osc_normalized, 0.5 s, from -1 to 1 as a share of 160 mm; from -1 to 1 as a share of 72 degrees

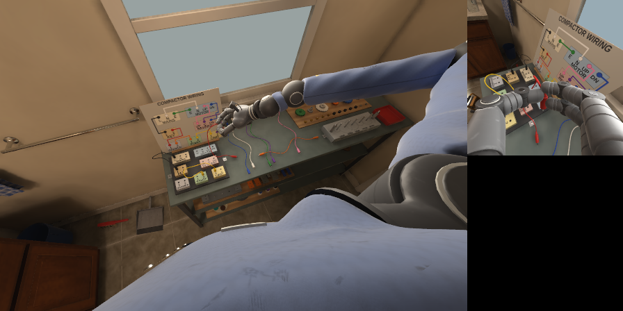R 652 -143 1129, 45 65 -61, 85 -53 6, 0, tips 0 -14 159, 15 2 160, -15 11 161. Base. Head -19 58. Camera 120 -31 1733, 49 -17 -85, -33 -94 0

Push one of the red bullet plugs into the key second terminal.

[-0.092, 0.570, -0.374, 0.091, -0.059, -0.196, 1.00, 0.000, 0.013, -0.011, 0.000, -0.006, -0.006, 0.000, -0.006, -0.006, 0.000, 0.000, 0.000, 0.000, 0.000]
